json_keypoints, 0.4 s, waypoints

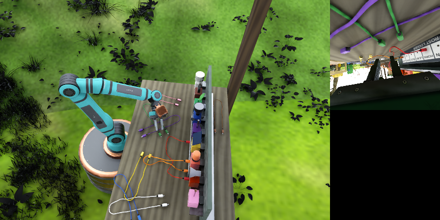R 431 -38 885, 35 -76 -54, 91 42 0, 28. Base. Camera 662 -924 2198, -14 62 -77, 97 23 2
{"arm": {"points": [388.9, 53.8, 950.0, 409.6, -47.9, 885.2, 453.0, -27.8, 885.4]}, "base": [0.0, 0.0, 0.000]}

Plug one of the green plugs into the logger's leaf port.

{"arm": {"points": [388.9, 53.6, 944.5, 409.7, -48.6, 880.4, 453.1, -28.5, 880.2]}}
